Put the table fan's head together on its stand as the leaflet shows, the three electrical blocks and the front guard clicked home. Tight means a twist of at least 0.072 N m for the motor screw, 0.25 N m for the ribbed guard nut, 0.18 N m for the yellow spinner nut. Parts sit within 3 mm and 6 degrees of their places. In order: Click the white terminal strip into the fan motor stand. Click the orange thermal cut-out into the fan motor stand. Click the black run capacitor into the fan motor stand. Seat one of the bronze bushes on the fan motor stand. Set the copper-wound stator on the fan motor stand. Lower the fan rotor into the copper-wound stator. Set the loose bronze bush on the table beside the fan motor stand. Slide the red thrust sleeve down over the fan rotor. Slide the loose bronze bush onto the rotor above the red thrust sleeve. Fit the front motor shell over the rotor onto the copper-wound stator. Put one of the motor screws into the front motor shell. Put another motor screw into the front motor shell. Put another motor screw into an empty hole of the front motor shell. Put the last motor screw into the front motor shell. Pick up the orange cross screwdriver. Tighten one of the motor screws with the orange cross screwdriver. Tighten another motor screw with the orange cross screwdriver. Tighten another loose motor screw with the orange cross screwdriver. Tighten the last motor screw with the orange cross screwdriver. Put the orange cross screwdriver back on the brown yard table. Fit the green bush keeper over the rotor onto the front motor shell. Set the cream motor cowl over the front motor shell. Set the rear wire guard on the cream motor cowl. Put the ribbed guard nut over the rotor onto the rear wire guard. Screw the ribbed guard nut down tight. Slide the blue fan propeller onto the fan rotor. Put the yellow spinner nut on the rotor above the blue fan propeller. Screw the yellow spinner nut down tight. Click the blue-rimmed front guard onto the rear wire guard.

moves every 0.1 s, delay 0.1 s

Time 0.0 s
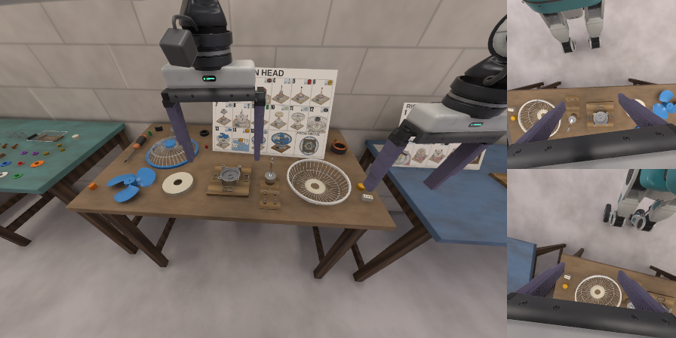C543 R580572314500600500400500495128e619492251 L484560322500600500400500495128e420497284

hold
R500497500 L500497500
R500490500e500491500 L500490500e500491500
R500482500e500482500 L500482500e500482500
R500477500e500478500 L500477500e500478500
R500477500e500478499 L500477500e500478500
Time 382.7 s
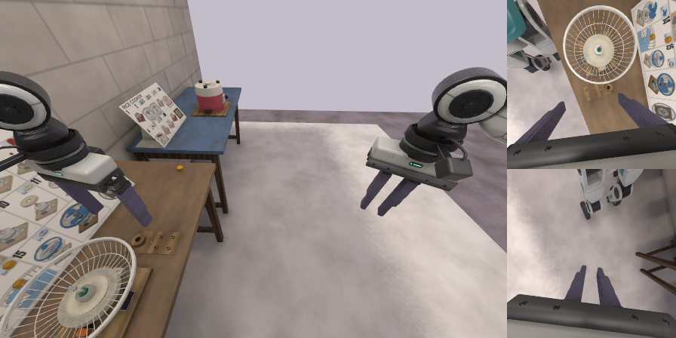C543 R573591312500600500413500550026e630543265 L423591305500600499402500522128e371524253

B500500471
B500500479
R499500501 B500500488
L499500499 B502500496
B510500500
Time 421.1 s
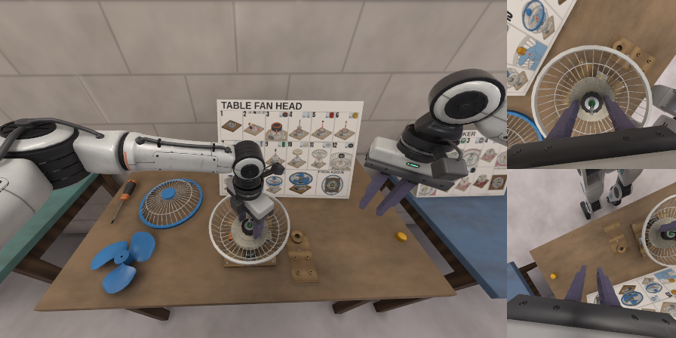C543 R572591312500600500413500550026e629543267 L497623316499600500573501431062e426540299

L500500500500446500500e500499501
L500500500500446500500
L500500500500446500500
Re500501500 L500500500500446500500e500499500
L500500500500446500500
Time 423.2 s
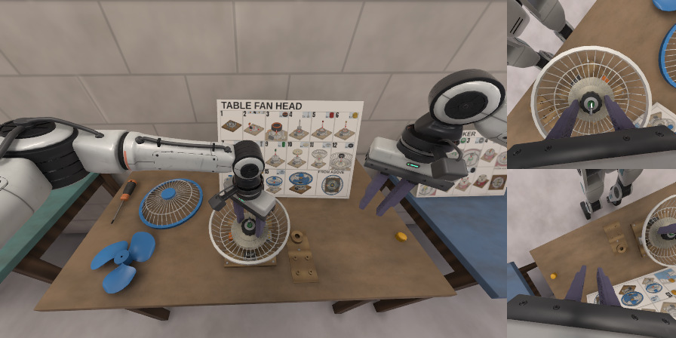C543 R572591312500600500413500550026e629543268 L497623316500600500421500561051e426540299

L499500500500500500490
L499500500500500500490
L499500500500500500490
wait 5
L499500500500523500500
L499500500500547500500
L499500500500555500500e502498500
L499500500500555500500
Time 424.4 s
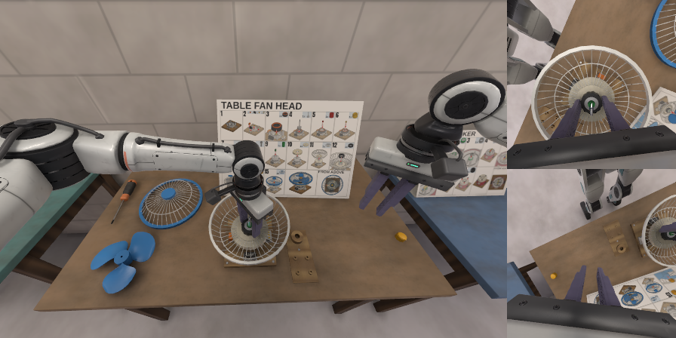C543 R572591312500600500413500550026e629543268 L497623316500600500446500584051e426540299

L499500500500556500500
L499500500500556500500
L499500500500556500500e501499501
L499500500500556500500
L499500500500556500500
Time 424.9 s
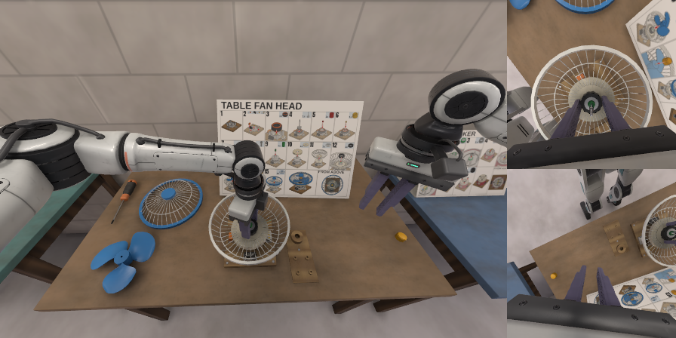C543 R572591312500600500413500550026e629543268 L497624316500600500544500590051e426540299

L499500501500556500500e500499501
L499500501500555500500
L499500501501555500500
Re499500500 L499500501501555500500e500498500
L499500501500551500500
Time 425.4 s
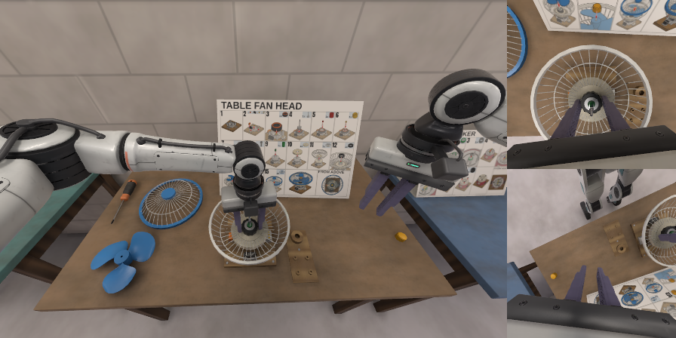C543 R572591312500600500413500550026e629543268 L497624316500600500600500507051e426540299

L499500501500532500500
L499500501501512500500
hold
L499500500
hold
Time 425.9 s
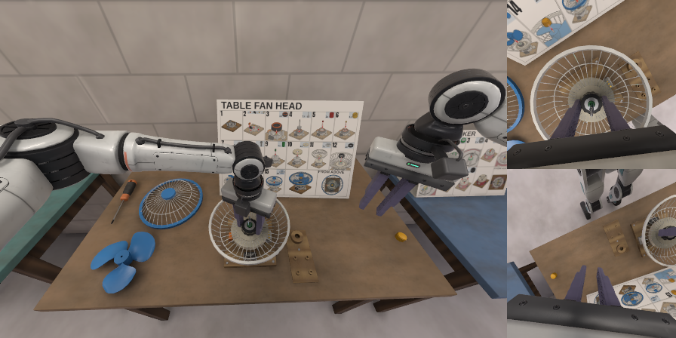C543 R572591312500600500413500550026e629543268 L497624316500600500592500460051e426540299

hold
L499500500500503500513
hold
L499500500500502501500
hold
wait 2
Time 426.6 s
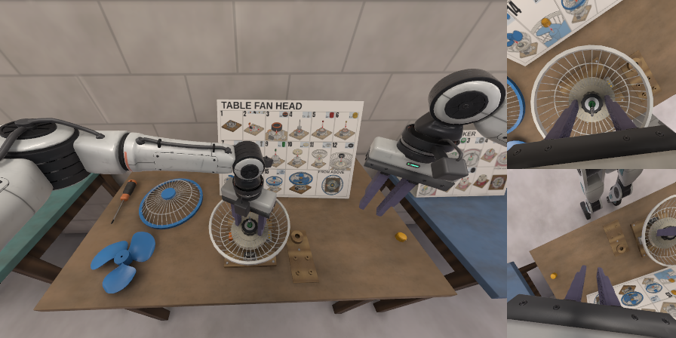C543 R572591312500600500413500550026e629543268 L497624316500600500591500459064e426540299

hold
hold
L500485500
L500468500
L500457500500499500500
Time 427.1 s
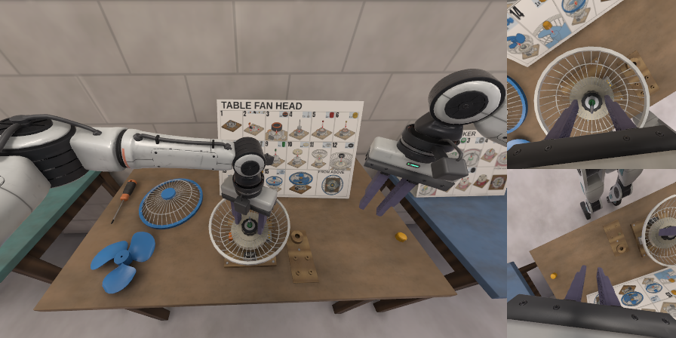C543 R572591312500600500413500550026e629543267 L497617316499600500591501458064e425536299

L497456499500497500500e496476497
L486467497500494500500e485479494
L472482495499490500488e472489491
L459497493499486500500e461496487
L452507491500485500500
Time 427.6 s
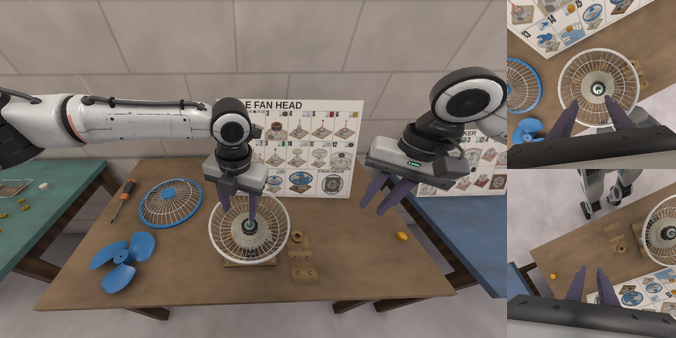C543 R572591312500600500413500550026e629543268 L489602315500600500595500470060e418528296

L449511490500484500500
L448511490499484500500
L448511490499484500500
L448510490499484501500e458504468
L448509490500484501500e462502465
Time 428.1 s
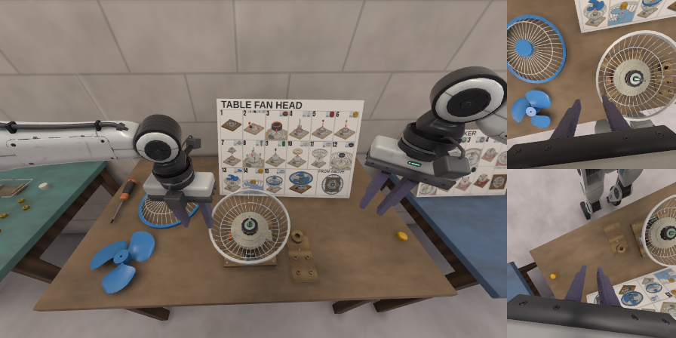C543 R572590312500600500413500550026e629543268 L458608308501600500600499503052e389531279

L449509490500484501500
L449510490499484501500
L448510490499485501500
L448510491500485501500
L449511490500484500500
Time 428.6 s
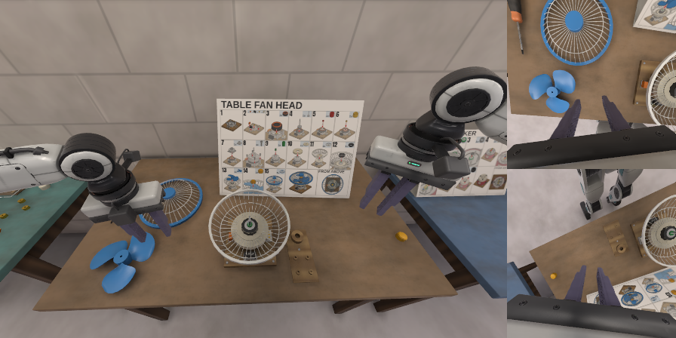C543 R572591312500600500413500550026e629543268 L432613303500600500596500529052e374534261

L449514491500484500500
L450517491500484501500
L454522492500485501500
L461526493500486501500
L475527495500489500500
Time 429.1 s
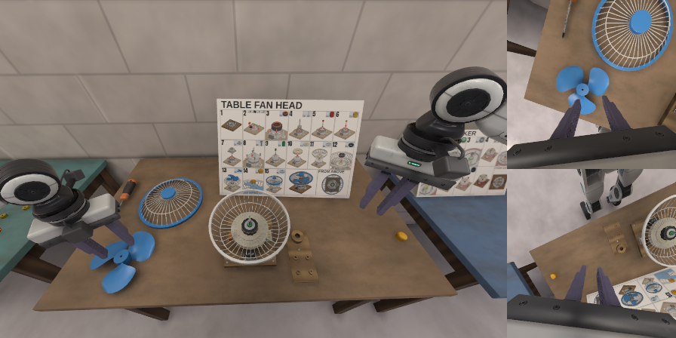C543 R572591312500600500413500550026e629543268 L406622298500600500583500556052e365540238

L488524498500492500500
L496514500
L500504500500499501500
hold
hold
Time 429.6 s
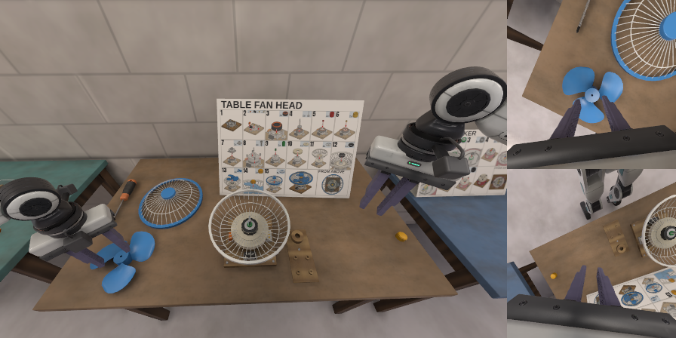C543 R572591312500600500413500550026e629543268 L401631297500600500577500564052e365541235

hold
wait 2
L501510501500503500500
L501520502500506500500e501501509
L501521501e502501510
L500515501e501500506
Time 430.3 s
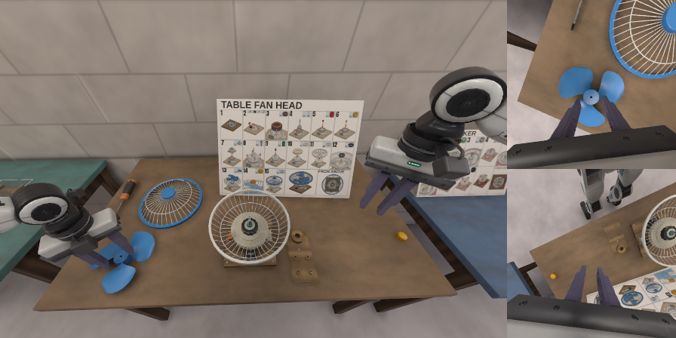C543 R572591312500600500413500550026e629543268 L402636297500600500580500560052e365542237

L500508500
hold
hold
L500500500500500500460
L500500500500501500460
L500500500500501500460
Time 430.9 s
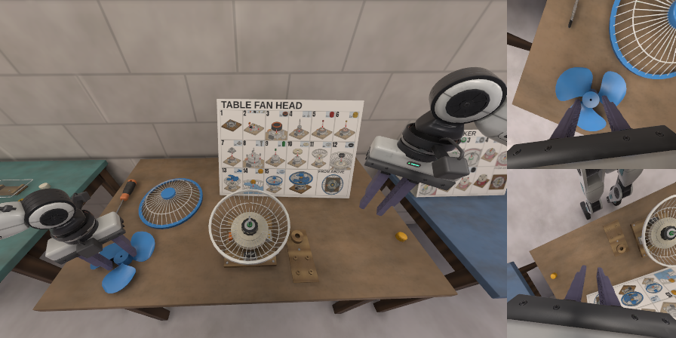C543 R572591312500600500413500550026e629543268 L402639297500600500580500560052e365542239

L500500500500500500460
hold
hold
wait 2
L502485500500501500500
L505469501500502500500
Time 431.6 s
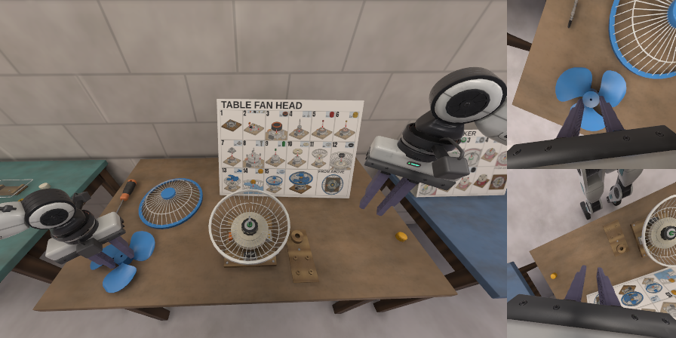C543 R572591312500600500413500550026e629543268 L402639297500600500581500559037e365542239

L512458502500503500500
L517454503500503500500
L521453503500503500500
L524454504499504500500
L529457505499504500500
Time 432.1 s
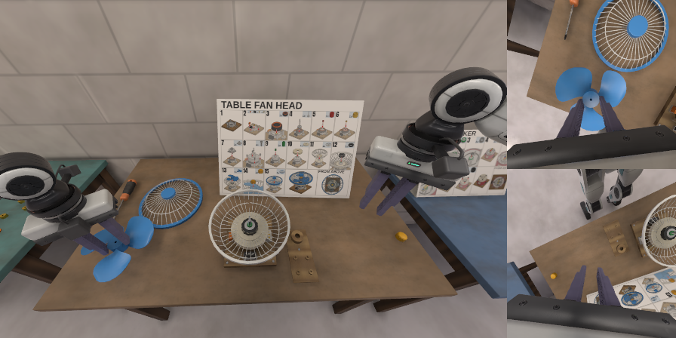C543 R572591312500600500413500550026e629543268 L410615299500600501584500555037e365539238

L533462505499504500500e508484526
L539471506500504500500
L544479508500504499500
L549489508500504499500
L551496509500503499500
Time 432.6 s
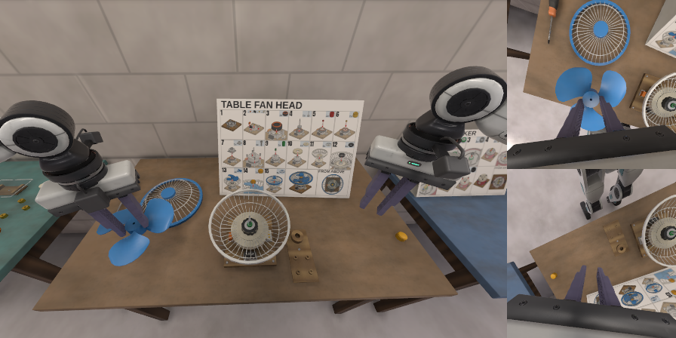C543 R572590312500600500413500550026e629543268 L431598302500600500588500548037e371531254

L552500508500503500500e531489544
L552500508500504500500e533489541
L552500509501504499500e537491538
L552500509500504499500
L551499508500504499500
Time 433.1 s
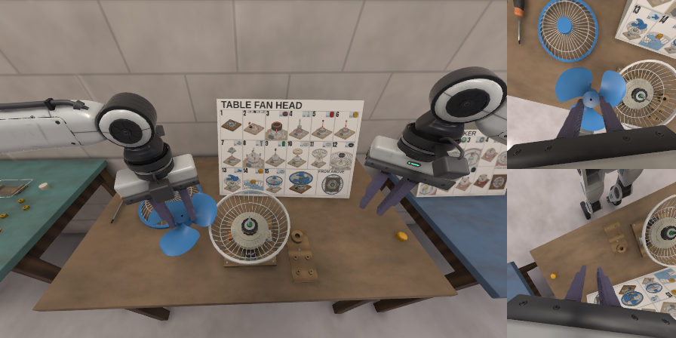C543 R572591312500600500413500550026e629543268 L459598307499600500591501542037e388525277

L551498508500504499500
L551496509501504499500e543495524
L551493509501504499500e545492520
L548492508501503499500
L542494507500503500500
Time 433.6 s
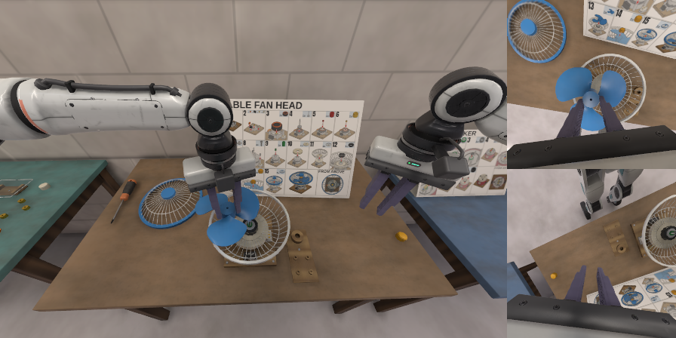C543 R572591312500600500413500550026e629543268 L487596312500600500594500535037e412523293

L528504505500503500500
L515513502
L505512501
hold
L500500500
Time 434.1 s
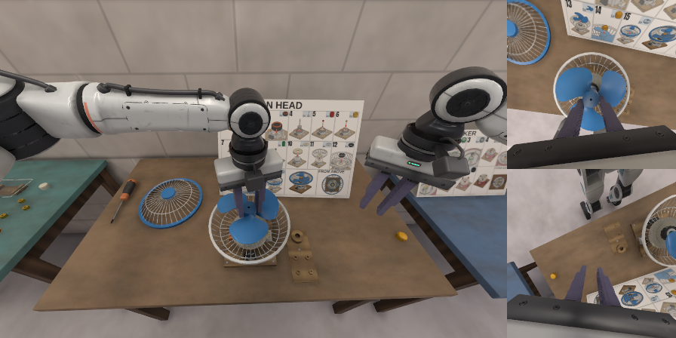C543 R572591312500600500413500550026e629543268 L498599314500600500595500532037e425525297

hold
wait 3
L501505499
L502510499
L501511500
L500508500
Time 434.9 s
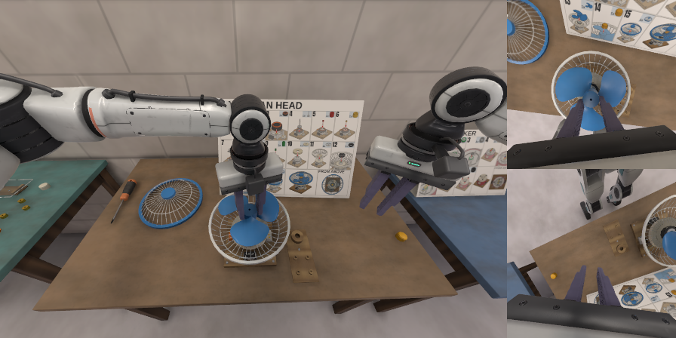C543 R572591312500600500413500550026e629543268 L498601314500600500595500532037e425526298

hold
L500501500
hold
hold
L500506500
L500512500
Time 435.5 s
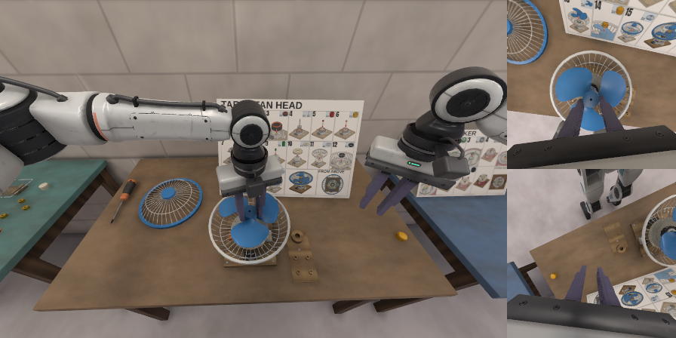C543 R572591312500600500413500550026e629543268 L498603314500600500595500532037e425527298

L500513500
L500510500e499501500
hold
L500501500
L500500500
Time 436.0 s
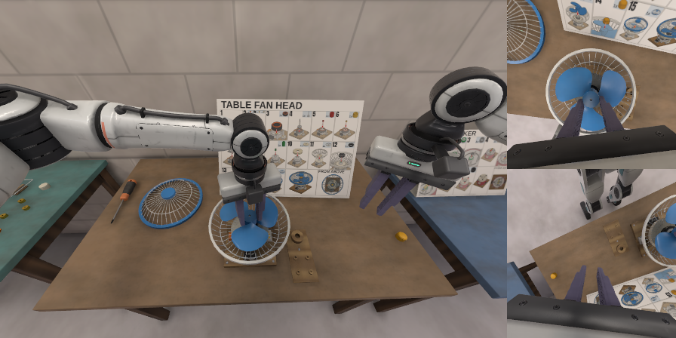C543 R572591312500600500413500550026e629543268 L498609314500600500595500532037e426529298

hold
L500501500
L500505500
L500509500
L500509500
L500507500
L500504500
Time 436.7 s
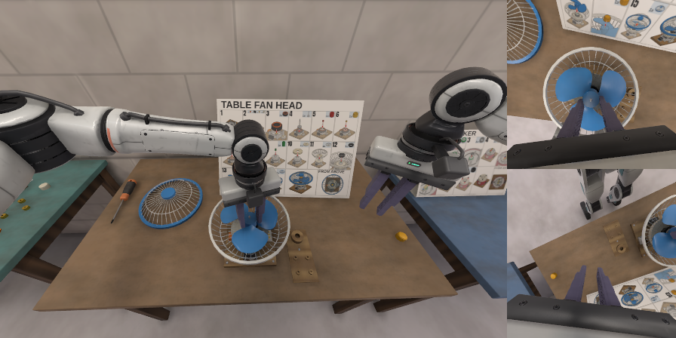C543 R572591312500600500413500550026e629543268 L498612314500600500595500532037e426531299

hold
hold
L500501500
L500500500500500500510
hold
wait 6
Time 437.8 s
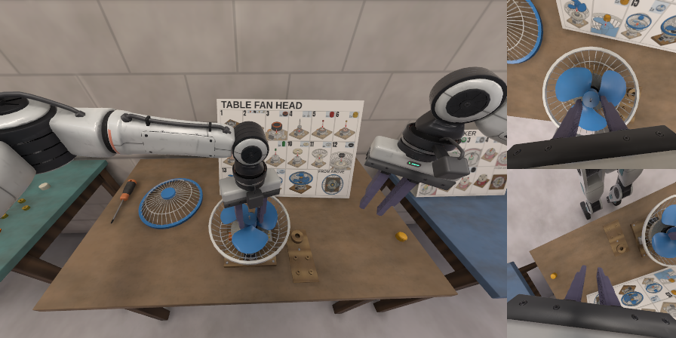C543 R572591312500600500413500550026e629543268 L498612314500600500595500532047e426531299

hold
hold
R513509501500497500520 L500487500
R527518503500493500500 L498474500500499500500
R537525504500491500500 L490472499500497500500
R542528505500489500500 L479476497500494500500
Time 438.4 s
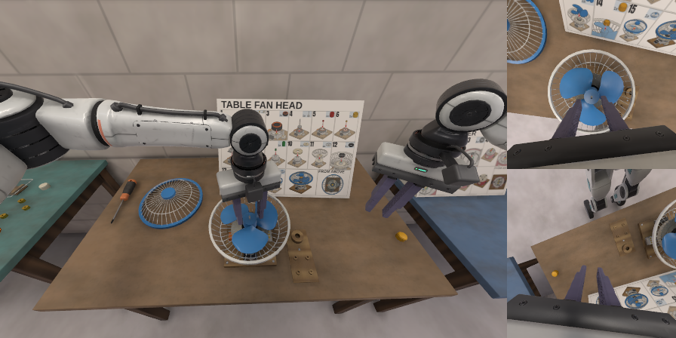C543 R580596313500600500410500544036e631544263 L497605314500600500594500533047e425529298

R544529505500488500500 L466482496500491500500e466488488
R544529505501488500500 L456488495500490500500e460490484
R544529505501489499500 L451492495499490500500e455495480
R544530505500489499500 L451493495499489500500e458498478
R544530506500488500500 L451494494500489501500e459499475
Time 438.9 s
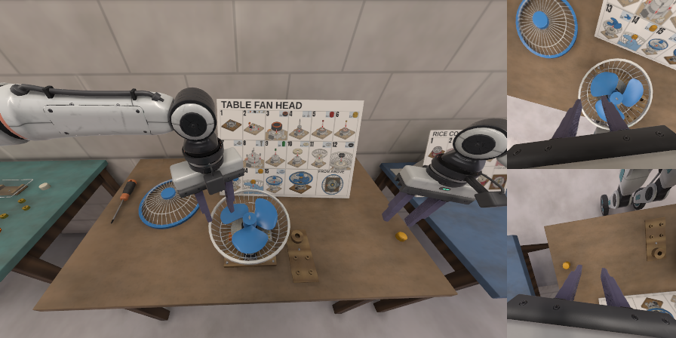C543 R604612316500600500403500524046e637544250 L476597312501600500587499549047e406523291

R543531505500488500500 L451494494500490501500e460500472
R540532504501489499500 L451495495499490500500e462501469
R533533504501490499500 L450495495499489500500
R522529503501492499500 L450494494499489501500
R511524502500494499500 L451494495500490501500
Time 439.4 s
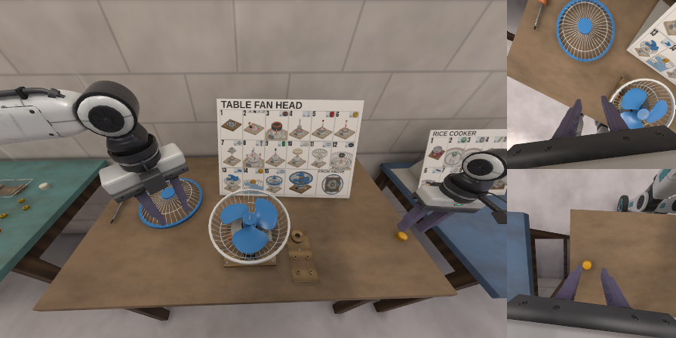C543 R625629319500600500400500504046e637545247 L449594308501600500575499566047e384524273

R504514501 L452494495500490501500
L453494495500490501500
R499500500501500500500 L460495495500491501500
L470497496499493501500
L484498499
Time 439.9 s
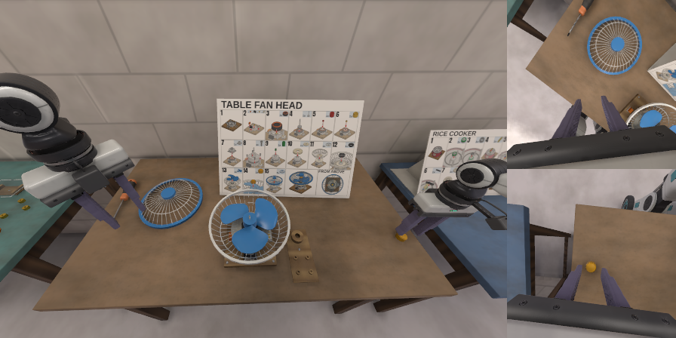C543 R626634319500600500400500500046e637547248 L425591305501600501562499578047e371529254

L495499500
hold
L500500500
hold
hold
R501506500500494500500
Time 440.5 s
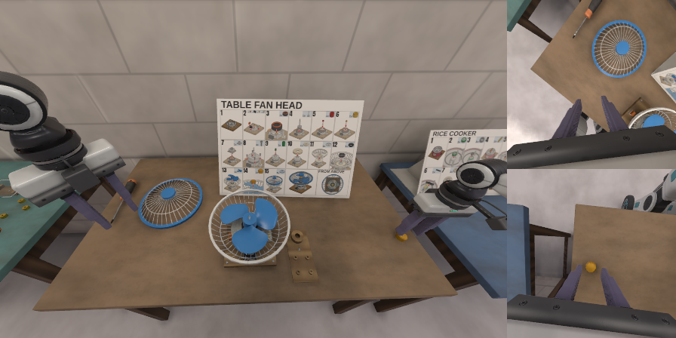C543 R626634319500600500400500500046e637547248 L422591305500600500561500579047e370529252

R501512501500488500500
R501515501500488500500
R500515501500491500500
R500513500500495500500
R500511500
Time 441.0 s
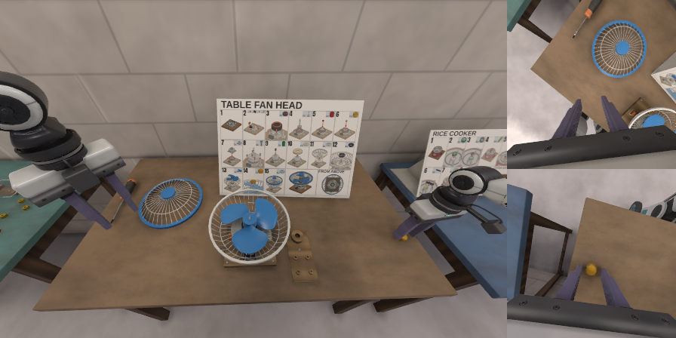C543 R627641320500600500401500483046e636548249 L422591305500600500561500579047e370529252

R500506500
hold
R500500500
R500500500500500500460
R500500500500500500460
R500500500500500500460
hold
